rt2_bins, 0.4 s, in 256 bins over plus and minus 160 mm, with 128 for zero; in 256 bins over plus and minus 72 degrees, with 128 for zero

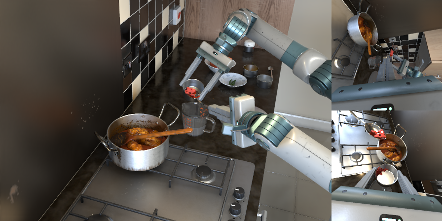R 547 -418 225, 62 2 -78, 38 -88 28, 76. L 611 -185 300, -1 -95 -33, -1 -33 95, 1. Camera 1140 540 881, -38 -74 -55, -90 44 2

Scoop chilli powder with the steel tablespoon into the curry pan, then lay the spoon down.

0 143 74 99 135 122 102 123 158 121 117 127 127 137 255
